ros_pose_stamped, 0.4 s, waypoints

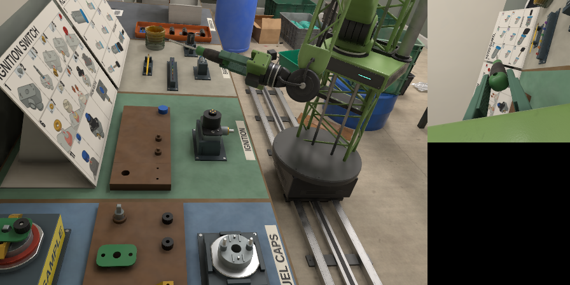R 893 -74 161, 33 -94 6, -49 -22 -84, 32. Base. Camera 1637 496 559, -65 -48 -59, -65 75 11
pose: {position: {x: 0.8935, y: -0.0741, z: 0.1612}, orientation: {x: 0.298, y: -0.618, z: 0.723, w: 0.083}}
gripper: {position: 0.0323}
base: {forward: 0.0000, left: 0.0000, turn_left: 0.000}

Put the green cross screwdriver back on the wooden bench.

pose: {position: {x: 0.8548, y: -0.0916, z: 0.1008}, orientation: {x: 0.566, y: -0.352, z: 0.732, w: 0.140}}
gripper: {position: 0.0004}
